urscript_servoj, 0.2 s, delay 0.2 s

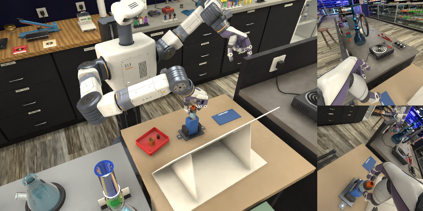R joints 96 18 -74 80 110 -77 -27, 532 50 146, 0 -1 -100, -3 100 -1, 36, tips 14 22 124, 24 72 125, 6 72 125, -10 40 66, -21 40 59. L joints -15 128 46 114 88 -90 126, 505 329 289, 48 -15 -87, -31 -95 0, 48, tips 16 -4 124, 15 -89 125, 6 -43 74, -10 -40 66, -21 -39 60. Torso joints 557. Base. Camera 1040 -427 743, -66 40 -64, 55 84 -4
servoj([1.6809, 0.3158, -1.2901, 1.3971, 1.9177, -1.3362, -0.4789]) # right
rq_move(160) # right
set_thumb([0.014, 0.022, 0.124]) # right
set_index([0.024, 0.072, 0.125]) # right
set_middle([0.006, 0.072, 0.125]) # right
set_ring([-0.010, 0.040, 0.066]) # right
set_little([-0.021, 0.040, 0.059]) # right
servoj([-0.2557, 2.2262, 0.7996, 1.9954, 1.5335, -1.5750, 2.2034]) # left
rq_move(128) # left
set_thumb([0.016, -0.004, 0.124]) # left
set_index([0.015, -0.089, 0.125]) # left
set_middle([0.006, -0.043, 0.074]) # left
set_ring([-0.010, -0.040, 0.066]) # left
set_little([-0.021, -0.039, 0.060]) # left
set_torso([0.557])
set_base([0.000, 0.000, 0.0000])

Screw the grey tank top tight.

servoj([1.6693, 0.0986, -1.2380, 0.9963, 2.1060, -1.7510, -1.2334]) # right
set_thumb([0.015, 0.022, 0.124]) # right
servoj([-0.2554, 2.2282, 0.8007, 1.9971, 1.5346, -1.5754, 2.2060]) # left
set_middle([0.006, -0.044, 0.074]) # left
set_ring([-0.010, -0.040, 0.065]) # left
set_little([-0.022, -0.039, 0.059]) # left
